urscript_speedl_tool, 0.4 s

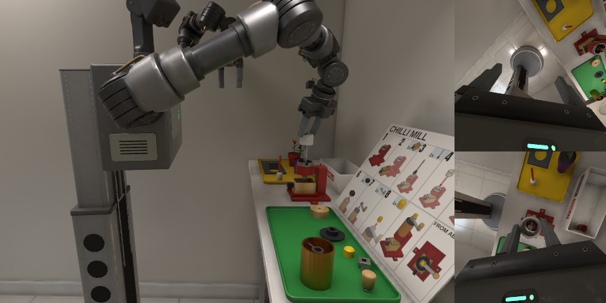R 264 138 885, -19 91 37, 89 0 45, 43. L 11 -21 1109, 0 100 0, 58 0 -82, 110. Camera 364, 0 22 98, 100 1 0

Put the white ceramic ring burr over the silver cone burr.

speedl(in_tool([-0.055, -0.002, 0.123, 0.00, 0.00, 0.00]), a=5) # right
rq_move(187) # right
speedl(in_tool([0.000, 0.000, 0.000, 0.00, 0.00, 0.00]), a=5) # left
rq_move(0) # left
